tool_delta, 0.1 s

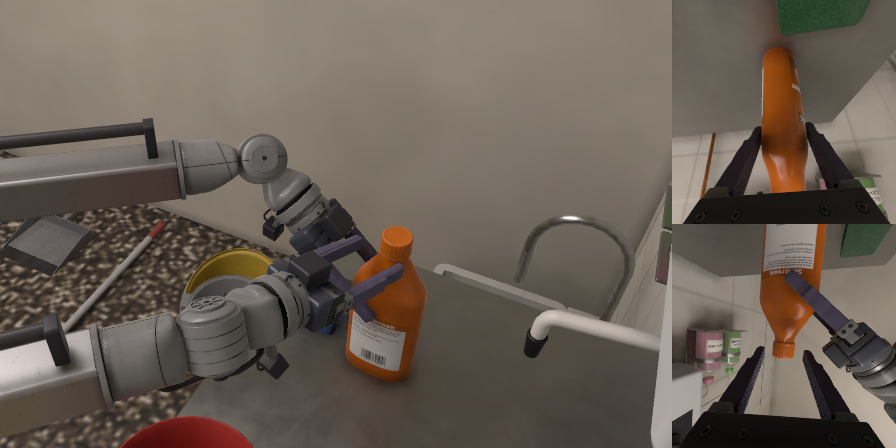R 73 551 567, 69 21 70, -71 0 70, 56. L 90 657 606, 67 65 -35, 46 0 89, 60. Camera 793, 3 66 75, 100 -5 0

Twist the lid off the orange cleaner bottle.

R498504508515500503500 L500501500508500507490
